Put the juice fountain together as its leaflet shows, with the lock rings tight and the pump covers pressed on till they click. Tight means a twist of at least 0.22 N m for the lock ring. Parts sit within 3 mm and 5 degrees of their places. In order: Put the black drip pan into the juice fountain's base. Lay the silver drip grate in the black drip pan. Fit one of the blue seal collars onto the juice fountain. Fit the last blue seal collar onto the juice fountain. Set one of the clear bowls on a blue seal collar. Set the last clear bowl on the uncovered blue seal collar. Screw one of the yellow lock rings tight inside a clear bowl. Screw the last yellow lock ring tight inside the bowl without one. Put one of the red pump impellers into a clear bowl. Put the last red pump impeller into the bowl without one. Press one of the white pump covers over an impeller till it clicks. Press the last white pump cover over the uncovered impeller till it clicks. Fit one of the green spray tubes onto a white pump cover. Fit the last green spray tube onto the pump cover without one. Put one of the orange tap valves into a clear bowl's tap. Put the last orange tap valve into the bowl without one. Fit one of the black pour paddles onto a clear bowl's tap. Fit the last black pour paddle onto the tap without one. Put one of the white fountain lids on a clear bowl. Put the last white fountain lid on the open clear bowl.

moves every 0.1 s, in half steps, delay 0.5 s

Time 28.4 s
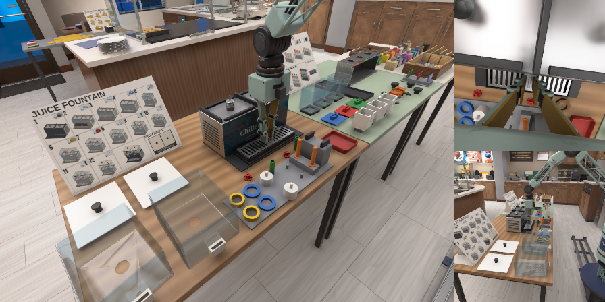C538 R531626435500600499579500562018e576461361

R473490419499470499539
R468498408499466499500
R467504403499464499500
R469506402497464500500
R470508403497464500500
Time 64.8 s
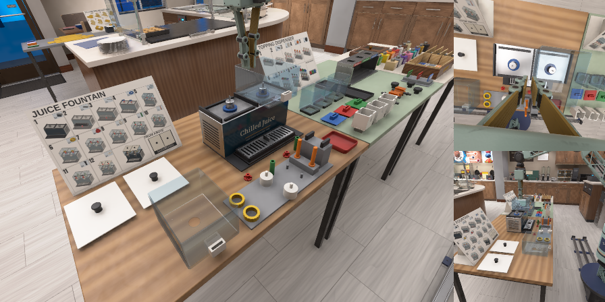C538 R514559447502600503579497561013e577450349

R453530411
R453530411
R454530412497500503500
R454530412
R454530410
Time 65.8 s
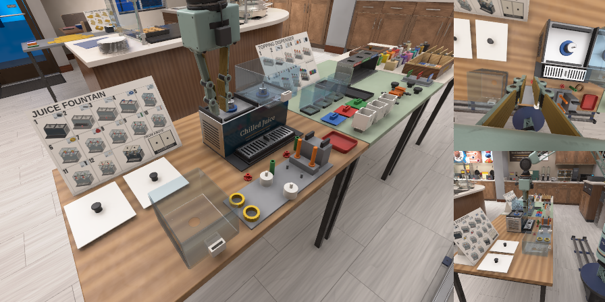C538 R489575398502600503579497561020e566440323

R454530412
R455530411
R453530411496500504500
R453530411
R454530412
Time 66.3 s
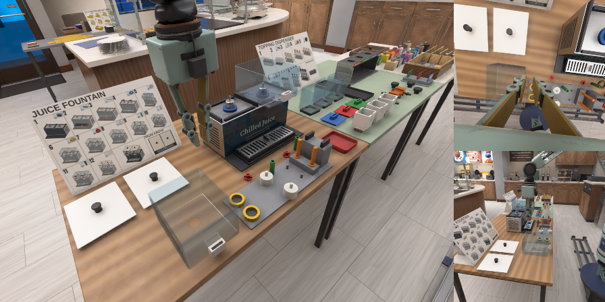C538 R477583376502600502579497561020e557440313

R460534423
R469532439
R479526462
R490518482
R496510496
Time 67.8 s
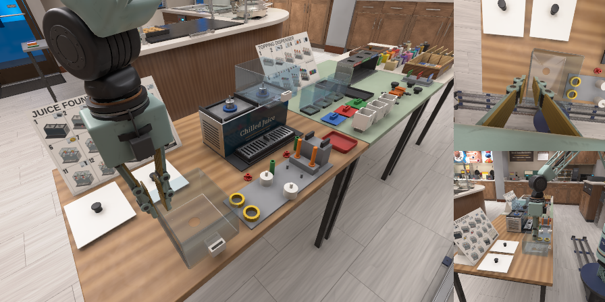C538 R455601334500600500580500561020e542445297

R500516500
R501506501
hold
hold
R499500499500500500480
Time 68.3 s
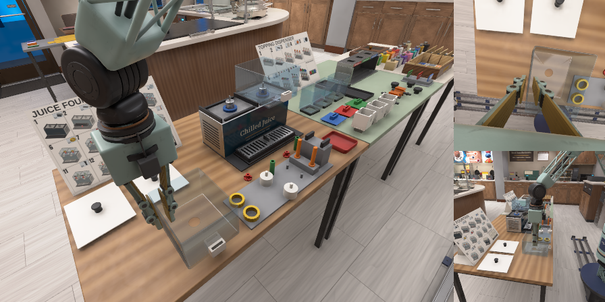C538 R455611334500600500580500561020e537450299

hold
R500500500
hold
hold
hold
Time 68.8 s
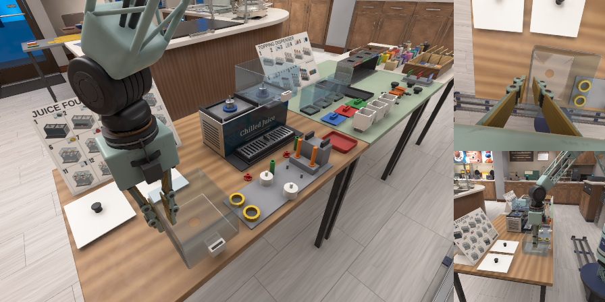C538 R455614334500600500580501561020e536450300

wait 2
R500490500
R500480500
R500462500
R501450501
R505438512
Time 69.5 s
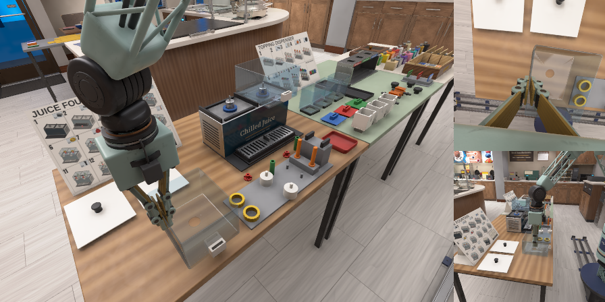C538 R455614334500600499580501561002e536450300

R508436527502500496500
R514432549
R519432569
R522430579501498499500
R524428581
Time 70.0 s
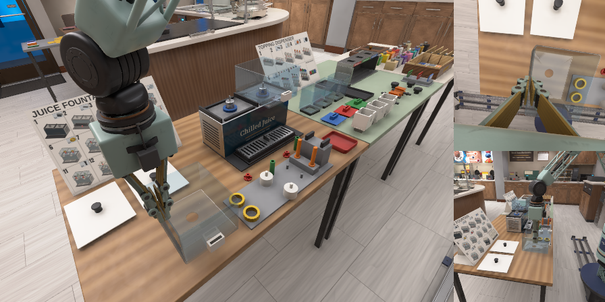C538 R456606334499600499580501561003e540447299

R524430581
R524432581504500496500
R525432582
R525432582
R525436585504500499500
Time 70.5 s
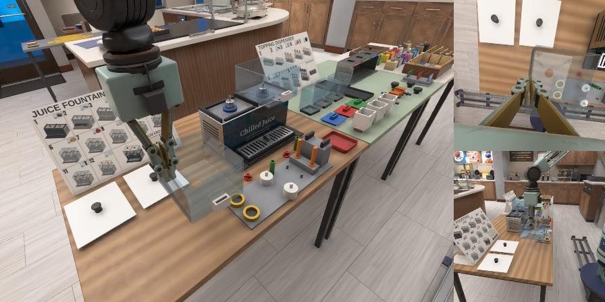C538 R460587351500600498579501561003e549442303

R525442588
R526452592
R529458595504500496500
R530464599
R530470599
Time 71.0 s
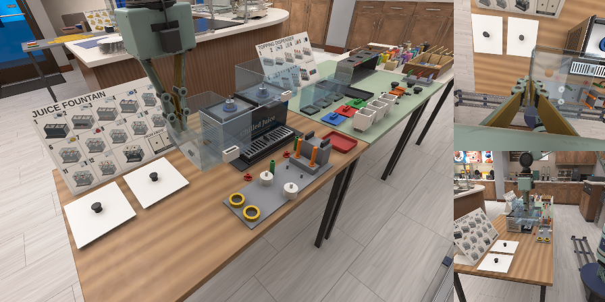C538 R467568373501600499579500561003e556440311

R530476602
R530482602506500497500
R529490595
R527498581
R519514558
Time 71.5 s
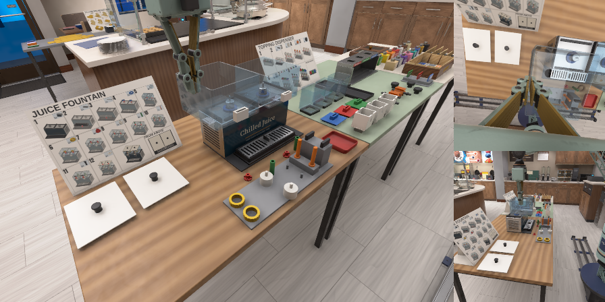C538 R475556400502600499579499561003e560443323

R514532533
R508540515
R505538506
R504528502
R504518502
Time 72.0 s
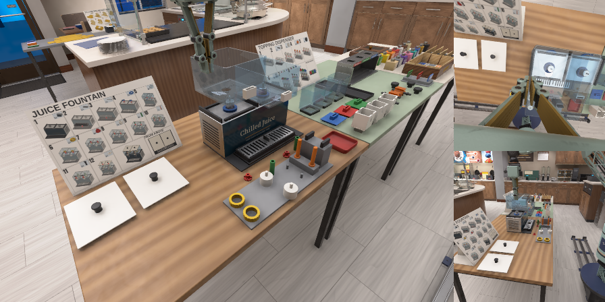C538 R483553425502600500579498561003e561452338

R503506500
hold
hold
hold
R500502497502498496500
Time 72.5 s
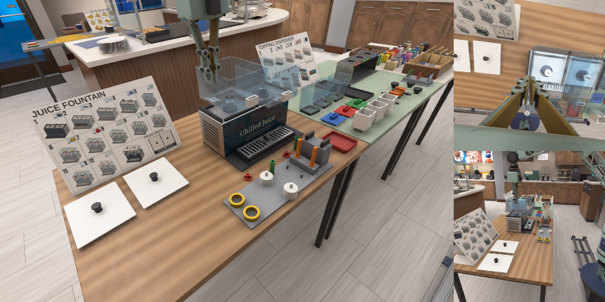C538 R484563428502600501579497561003e561455342

R499506496
R497508497
R500508500
R500508500
R500508500
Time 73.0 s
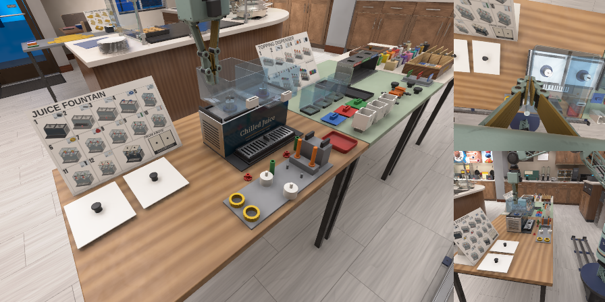C538 R485564428502600501579497561003e561455342

R500508500
R500508500
R500508500
R501508499
R501508499
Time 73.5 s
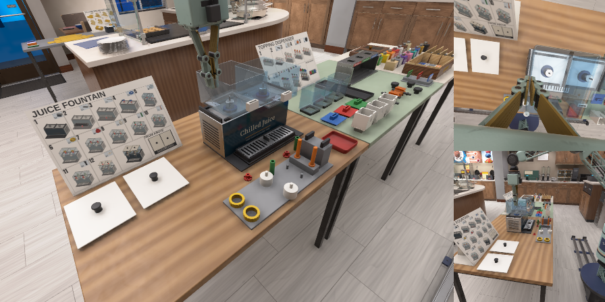C538 R484567428503600501578497562003e560456342

R500508500
R500508500
R500508500
R500506500
R501506499
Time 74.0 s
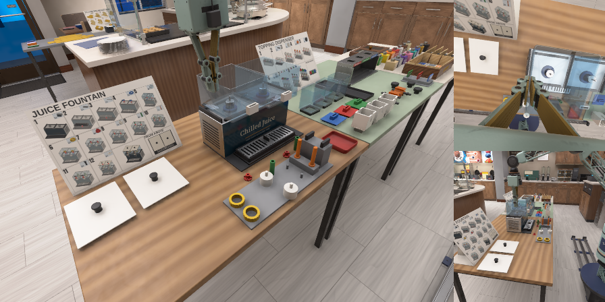C538 R484570428503600501578497562003e559456342

R500506500
R500498500
hold
R500498500501500499500
hold
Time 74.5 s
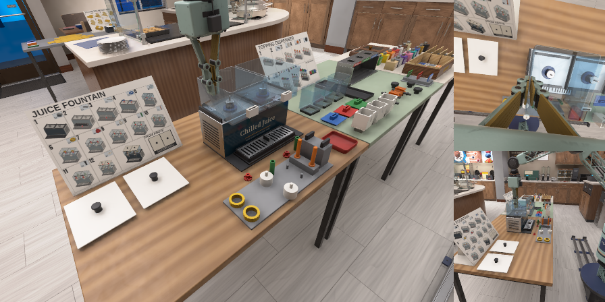C538 R484572428503600502578496562003e559456343

hold
hold
R500500500500500500510
R500502500500500500506
hold
hold
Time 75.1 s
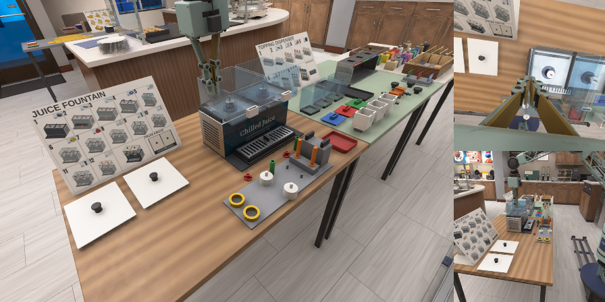C538 R484572428503600502578496562003e559456342

hold
hold
R500490500
R500476500
R501458499
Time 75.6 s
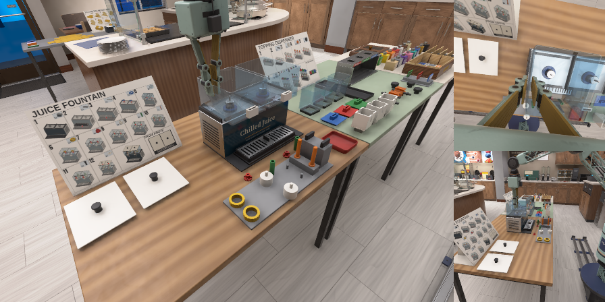C538 R484572428503600502578497562012e559456343

R502450496500498500500
R505452479500494500500
R510462457500488500540
R517476429500480500540
R521492409497474500540
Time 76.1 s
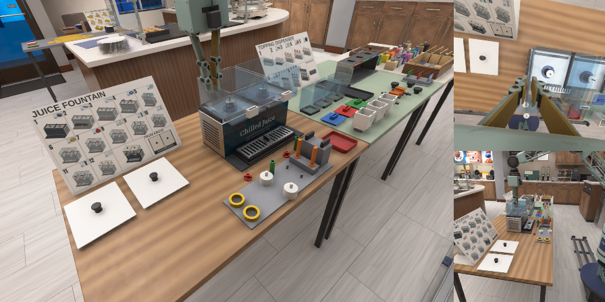C538 R484569428503600502578496562012e559456342

R523502399497472500537
R524514404497472500500
R521536412497476500500
R517562426494480500500
R515580436494482500500
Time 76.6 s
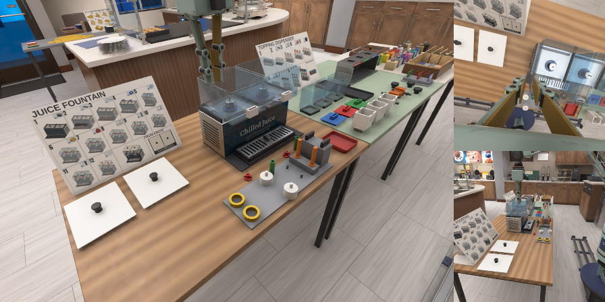C538 R487559416502600503570497571028e564447333

R513590445496484498500
R513592448497486500500
R511594450496486501500
R514592447496486501500
R513594448499486501500
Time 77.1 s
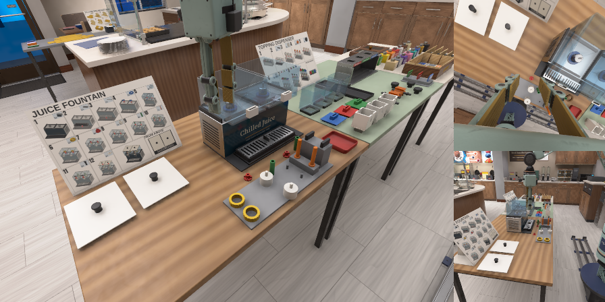C538 R493569392501600502552498585058e571434318

R513594448499486501500
R513592451499486501500
R511586455499486501500
R509576462499488501500
R506554476
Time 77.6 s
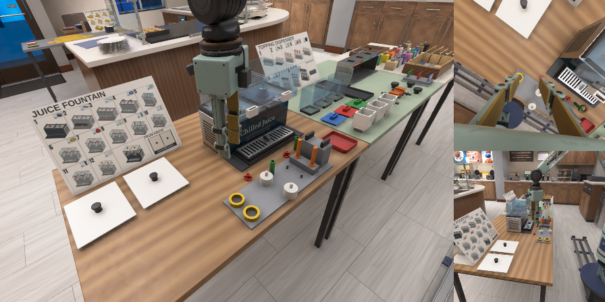C538 R496596378501600501539499592058e567436318

R503534489
R502512496500498500500
hold
hold
R500500500
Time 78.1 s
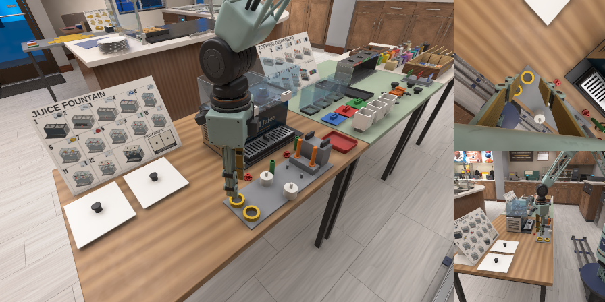C538 R499619366500600500528500596058e558442319

R500502500
R500506500
R500514500
R500524500
R500532500
R500534500
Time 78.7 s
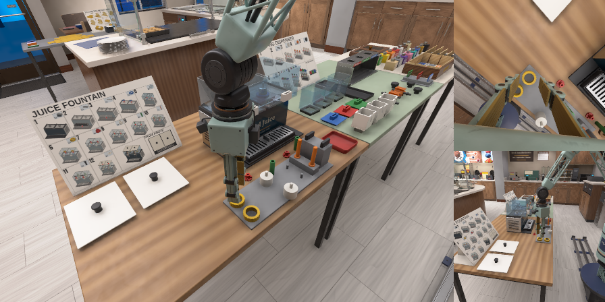C538 R500622365500600500527500596058e556444320

R500530500499502501500
R500522500
R500512500
R500504500
R500500500
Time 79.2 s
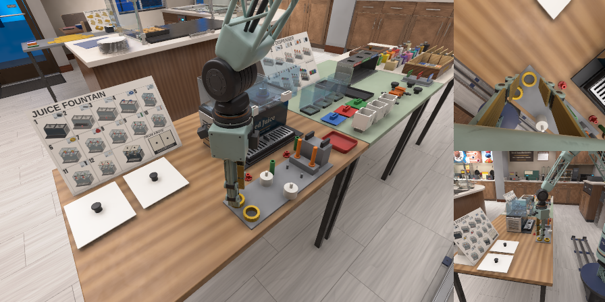C538 R500627365500600500527500596058e554447322

hold
R500498500500500500477
R500500500
hold
hold
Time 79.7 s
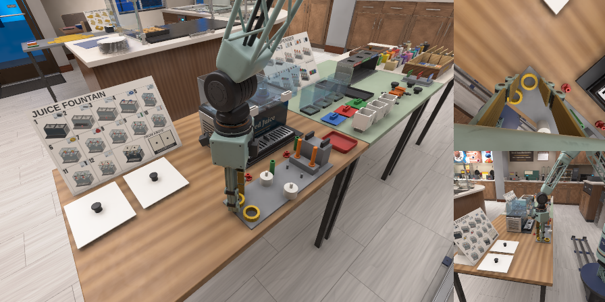C538 R500632365500600499528501596058e552450324

hold
hold
R500492500
R500480500
R501464501500498500500
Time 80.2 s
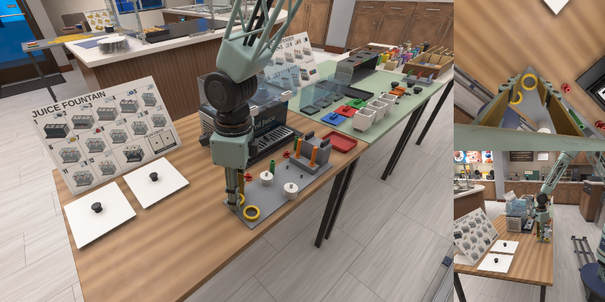C538 R500632365500600499528501596046e552450324

R501450507500496500500
R505434517500490500500
R510424529499484499500
R513416542499478499500
R514410549500474497500
R515408553500472497500
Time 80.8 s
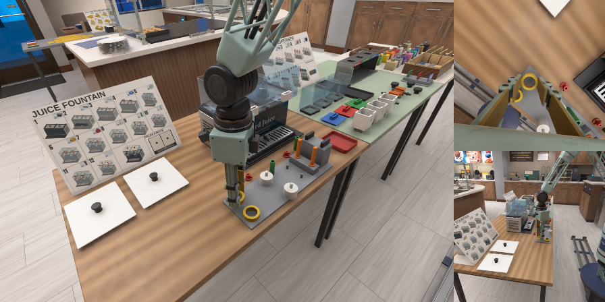C538 R500628365500600500527500596046e554447323

R515408553500470497500
R515408553499470499500
R515410553501470499500
R514410555501470499500
R514408555501472499500
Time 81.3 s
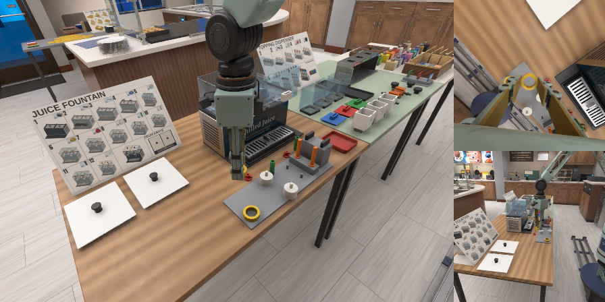C538 R502609372499600499513501599046e566438319

R515412556500470497500
R517418558500468497500
R518434562501466499500
R519450566500464500500
R519470566500464500500
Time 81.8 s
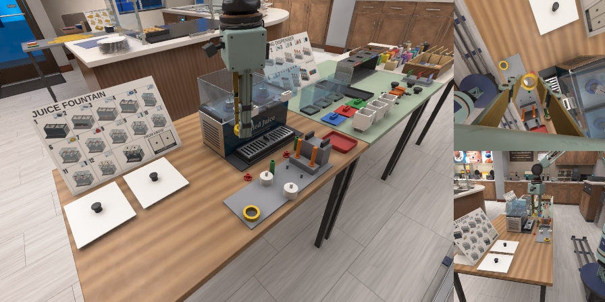C538 R507580388500600500481500598046e577432318

R519484569501464499500
R519494569501464499500
R520502568501464499500
R520504568503462500500
R519502566503462500500
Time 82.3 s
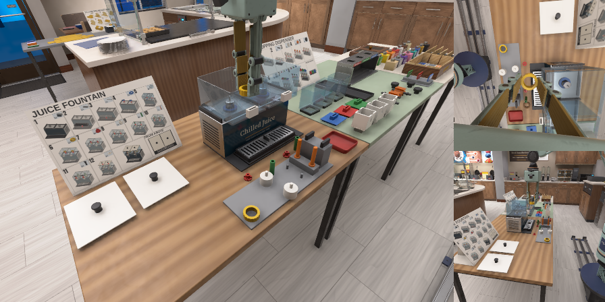C538 R511560404500600499451500587046e583431322

R519500566503464500500
R519502566503464500500
R520502568503464500500
R520502568503464500500
R520502568503464500500
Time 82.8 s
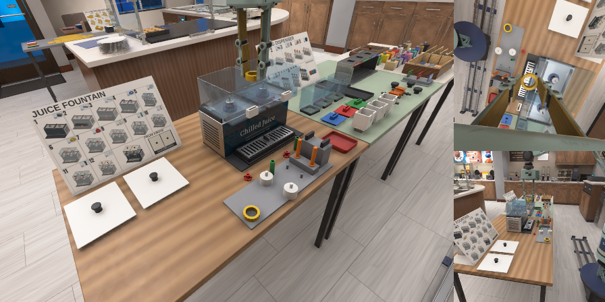C538 R517557423500600499424501565046e583437333

R519500566503464500500
R519502566503464500500
R520504565503464500500
R519518563503464500500
R518534562503466500500
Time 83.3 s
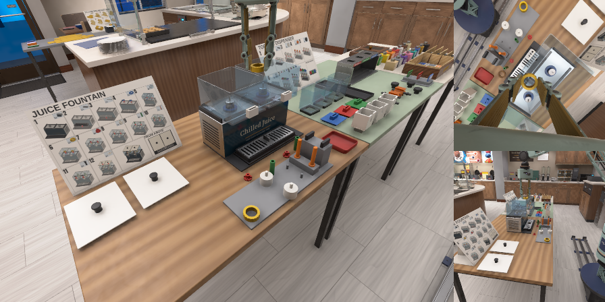C538 R522558441501600499406501534046e583445345

R514556555503470500500
R513570545503476500500
R510572529503484500500
R503564516504492502500
R500552506
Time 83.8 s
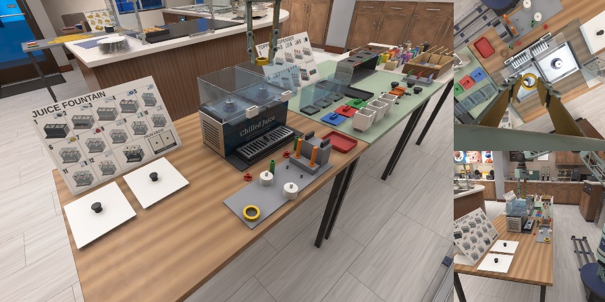C538 R528559459500600499400500499046e583455358

R500542500503500500500
R499530499
R499520499
R500510500
hold
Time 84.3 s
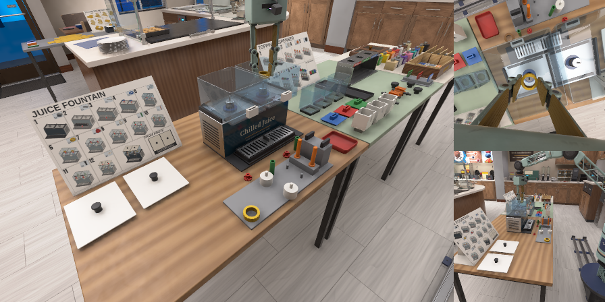C538 R531576470500600499402500478046e582465368

hold
hold
R499502499
R499506499
R499510499
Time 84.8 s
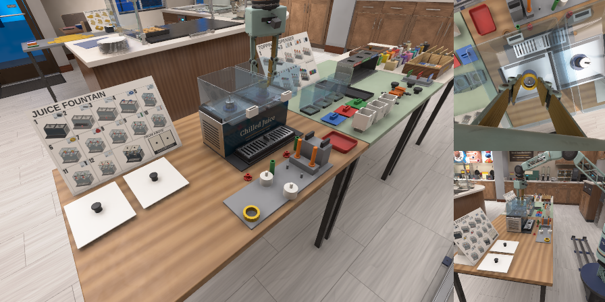C538 R531584470500600500402500478046e582466369

R501512499
R500510500
R500510500
R500512500
R500512500
R500510500
